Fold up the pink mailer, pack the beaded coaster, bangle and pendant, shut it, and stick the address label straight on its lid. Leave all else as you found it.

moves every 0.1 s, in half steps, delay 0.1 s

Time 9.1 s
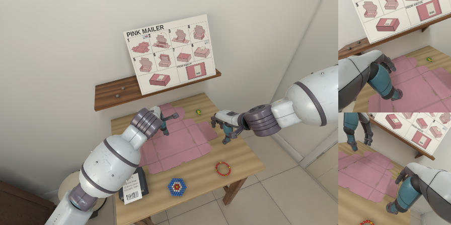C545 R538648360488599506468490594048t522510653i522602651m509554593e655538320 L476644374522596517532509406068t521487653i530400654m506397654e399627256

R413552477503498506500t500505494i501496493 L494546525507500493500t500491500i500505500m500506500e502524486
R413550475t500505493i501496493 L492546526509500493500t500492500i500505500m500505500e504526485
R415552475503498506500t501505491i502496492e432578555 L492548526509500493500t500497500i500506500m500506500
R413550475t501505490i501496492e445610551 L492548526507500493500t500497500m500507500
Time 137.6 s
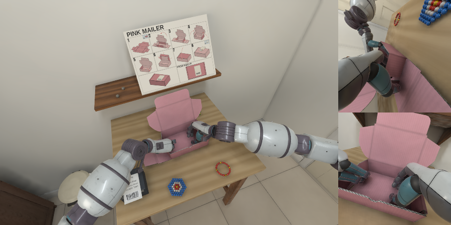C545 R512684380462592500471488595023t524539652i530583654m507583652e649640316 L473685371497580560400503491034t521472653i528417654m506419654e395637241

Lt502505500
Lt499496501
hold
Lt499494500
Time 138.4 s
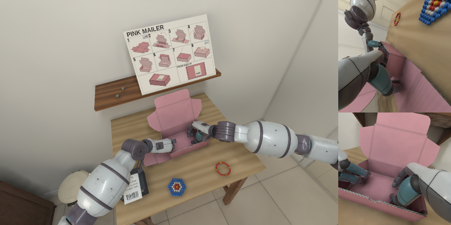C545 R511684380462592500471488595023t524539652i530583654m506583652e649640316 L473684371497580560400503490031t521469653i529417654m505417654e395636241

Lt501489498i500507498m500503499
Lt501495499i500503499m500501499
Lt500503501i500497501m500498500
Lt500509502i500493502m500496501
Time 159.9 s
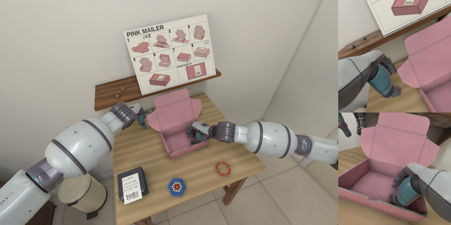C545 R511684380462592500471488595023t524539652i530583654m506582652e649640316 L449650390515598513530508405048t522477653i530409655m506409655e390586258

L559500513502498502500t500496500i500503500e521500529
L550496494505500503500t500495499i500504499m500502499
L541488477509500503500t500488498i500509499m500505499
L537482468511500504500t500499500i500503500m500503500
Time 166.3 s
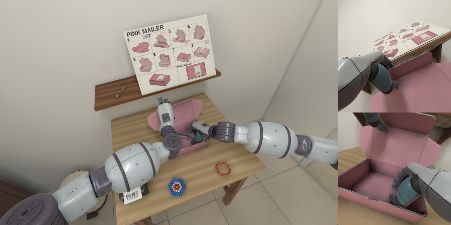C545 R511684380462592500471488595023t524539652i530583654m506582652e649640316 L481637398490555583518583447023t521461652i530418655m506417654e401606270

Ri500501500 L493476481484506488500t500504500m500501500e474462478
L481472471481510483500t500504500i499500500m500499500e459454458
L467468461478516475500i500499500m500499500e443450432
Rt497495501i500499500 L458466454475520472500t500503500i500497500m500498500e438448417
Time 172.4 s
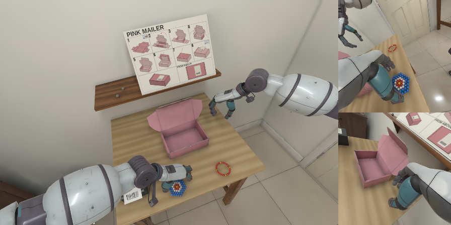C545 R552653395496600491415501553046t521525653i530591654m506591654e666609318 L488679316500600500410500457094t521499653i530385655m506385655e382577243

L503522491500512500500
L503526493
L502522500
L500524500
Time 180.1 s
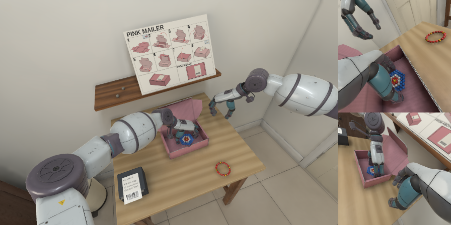C545 R552653395496600491415502553046t521525653i530591654m506591654e666609319 L505684381500600500406500465089t521497653i530387655m506387654e418590289

L497412494e486442490
L491404491500498500500e481440485
L480410489500494500500e474444476
L457428483500488500500e462450464
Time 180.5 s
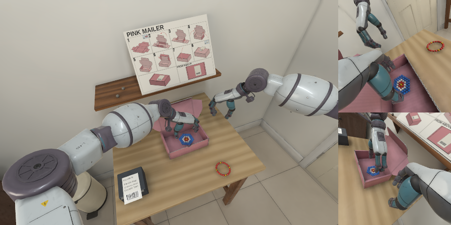C545 R552653395496600491415501553046t521525653i530591654m506591654e666609318 L504667380500600500407500464090t521497653i530387655m506387654e415580286

L428450479498480500500e447456446
L430472481498480498500e454468451
L462490488e476488473
R500500500 L491498497500496500500
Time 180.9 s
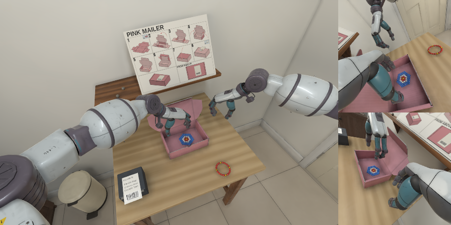C545 R552653395496600491415501553046t521525653i530591654m506591654e666609319 L492656376500600500412500453090t521497653i530387655m506387654e405570277

hold
hold
hold
hold
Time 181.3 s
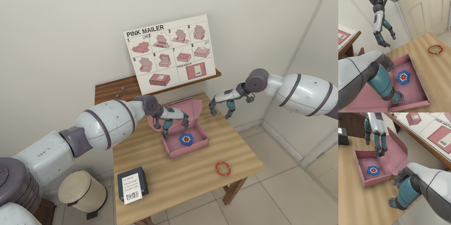C545 R552653395496600491415501553046t521525653i530591654m506591654e666609318 L491656376500600500412500452090t521497653i530387655m506387654e405570276

hold
L500498500
hold
L500500498
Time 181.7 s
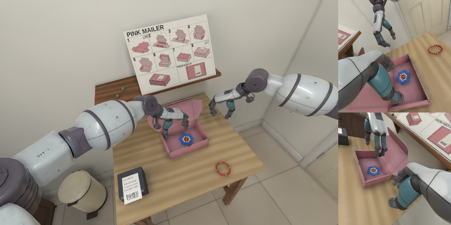C545 R552653395496600491415502553046t521525653i530591654m506591654e666609318 L491655375500600500412500452090t521497653i530387655m506387654e405570276

hold
hold
hold
Rt500496501i499506502m500495498
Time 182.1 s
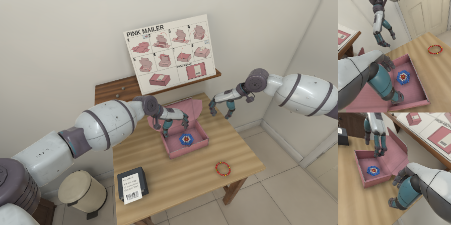C545 R552653395496600491415502553046t521525653i530591654m506591654e666609318 L491655375500600500412500452090t521497653i530387655m506387654e404570276

Rt500484502i497518502m501479485
Rt500471501i494528501m502465461
Rt500468498i493527498m502471450
Rt501477497i495520496m502486457
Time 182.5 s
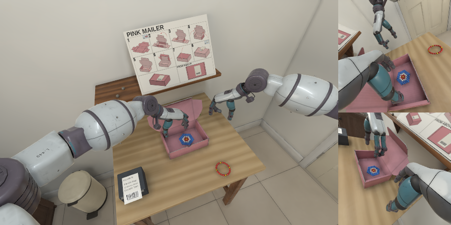C545 R552653395496600491415502553065t521503655i525616657m507561627e666609318 L491655375500600500412500452090t521497653i530387655m506387654e404570276

Rm501496481
Rm501499492
Rm500500496
R500502500500498500500t500504501i500498500 L496500499t500497500i500502500m500501500
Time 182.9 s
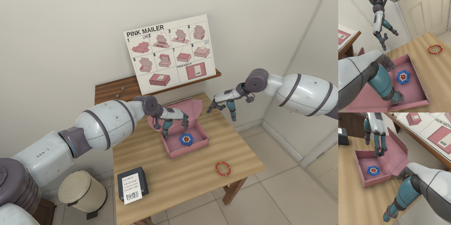C545 R552653395496600491415502553083t522487652i522627654m509554595e666609318 L491655375500600500412500452090t521497653i530387655m506387654e404570276

R501508496502482500500t500508501i500495501 L464498488500492500500t500494500i500505500m500505500
R500518490506464499500t500510501i500493501 L425494473500482500500t500493500i500506500m500506500e455486446
R500522486508454499500t499510500i499494499 L401492463500476500500t500491500i500508500m500509500e444478428
R499522484506452499500t499510500i499494498 L403492461500476500500t500490500i500509500m500509500e448478427
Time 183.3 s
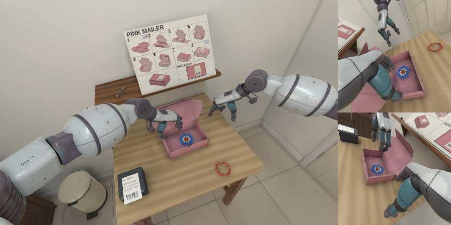C545 R552656394498600494407500537069t522496653i522616657m508554593e666610319 L481655372500600500417500445079t521491653i530393655m506392654e400568270

R502522486506452499500t500510500 L418494470497472496500t500489500i500511500m500511500e457484436
R502524486506454499500t500511500i500495499 L439492483496466490500t500490500i500511500m500511500e470480448
R502526471504460499500t500510497i500493500 L457496495496460488500t500501500i500501500m500501500
R500524449504468499500t501510491i500491496 L468494501496458486500t500497500i500503500m500501500
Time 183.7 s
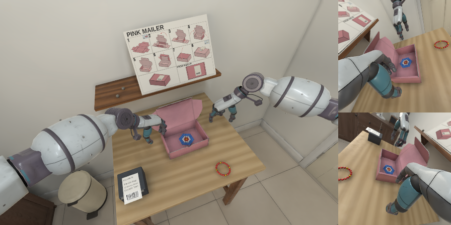C545 R552660390500600499400500504053t521509653i521610654m508554593e663613320 L465653366505600499431502427053t522479653i530405655m506405655e391564256

R501522417502480498500t502511485i501490491 L474494502496456485500t500501500i500502500m500502500
R499520393500490498500t502509484i502490486e545496465 L474492500497456482500t500496500i500505500m500505500
R499520381498494500500t502507489i503491485e552492459 L474492500498456484500t500501500i500501500m500501500e483492472
R499522379498494500500t501507494i503491490e550492458 L474494500498454484500t500495500i500503500m500501500e481512467
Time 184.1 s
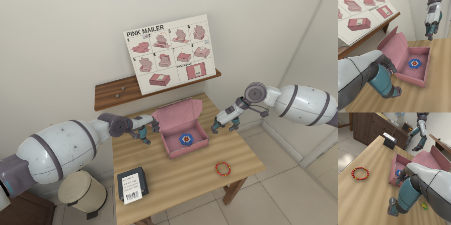C545 R552665372501600501400501491032t524523637i523595643m508554593e668614315 L460652367517599499459507409051t521479653i530408655m506407655e388559251

R499522379498494500500t500509498i502491495e544492459 L474494502496454485500t500499500i500501500m500501500e479524467
R497524381498494500500i501490499e542492459 L472494502496454485500t500497500m500502500e483520468
R499528393t500506500i500495500 L474496500498454484500t500496500i500502500m500502500
R500538409498496500500i500496500 L474494502498454484500t500499500i500499500m500501500
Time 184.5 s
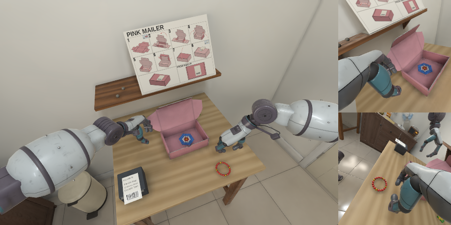C545 R552670347501600501401501486017t524532634i526584635m508554593e678612307 L454651367528596504492506401047t522477653i530409655m506408654e384563244

R499556443t500501500 L476494502497456482500i500499500
R501572480 L474496502497454482500t500501500
R500556498t500500499 L474498500496454485500e489518480
Rt500501499i500496499m500500499 L476496502496456486500e492512485
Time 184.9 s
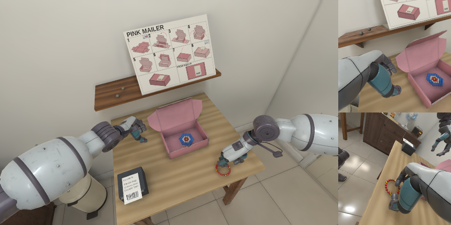C545 R552682337501600500401501485014t524533634i526581635m508554593e681615302 L449649367537592513525503403046t522476653i530409655m506409654e381567238

Rt501500500i500499500m500500501 L486494500498472490500e497508494
Rt500501500i500499500m500500501 L496498499
Rt500501500i500501500m500500501 L500500500500498500500
Ri500501500
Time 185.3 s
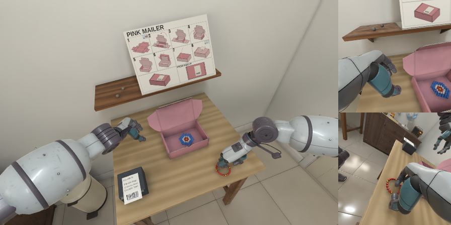C545 R552683337501600500401501485012t524534633i526580635m508554593e680616302 L447648368540590518541500409046t522476653i530409655m506409654e380568236

L500502500
hold
R500500500
L502498500
R500498500 L502500500
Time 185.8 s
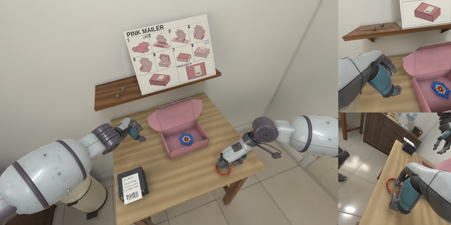C545 R552683337501600500401501485012t524535633i526581635m508554593e680616302 L447648368540590518541500409046t522476653i530409655m506409654e380569236

hold
hold
hold
R502512500500500502500
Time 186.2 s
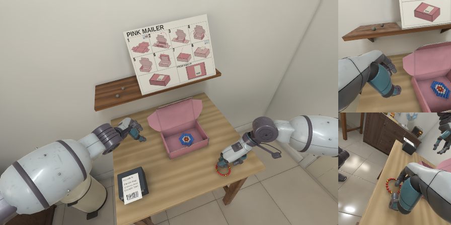C545 R552683337501600500401501485012t524535633i526581635m508554593e680615302 L447649368540590518541500409046t522476653i530409655m506409654e380569236

R504524499
R504530499498500502500
R500526502
R500524500
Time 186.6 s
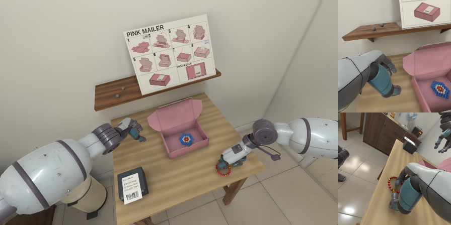C545 R553688337499600499401499485012t524535633i526581635m508554593e681617301 L447648368540590518541500409046t522476653i530409655m506409654e380569236

R500520498
R500512500
R500506500
hold
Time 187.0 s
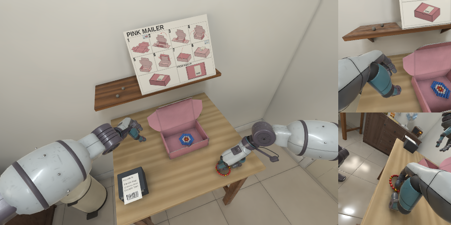C545 R553691337499600499401499485011t524535633i526580634m508554593e680618301 L447648367540590518541500409046t522476653i530409655m506409654e380569236

hold
Rt500503500i500498501
Rt500505500i500497501
hold
Ri500496501
hold
